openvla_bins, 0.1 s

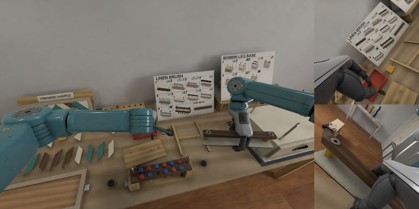R 319 147 513, 1 74 67, -4 67 -74, 50, tips 16 14 124, 21 79 126, 5 80 125. L -23 109 552, 1 70 71, -5 71 -70, 6, tips 15 -32 125, 16 -60 125, 7 -45 62. Base. Camera 1424, 0 -74 -67

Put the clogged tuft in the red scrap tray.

128 128 128 128 128 128 95 128 128 128 128 128 128 128 128 128 128 128 128 128 128 128 0 128 128 128 128 128 128 128 128 128 129 130 127
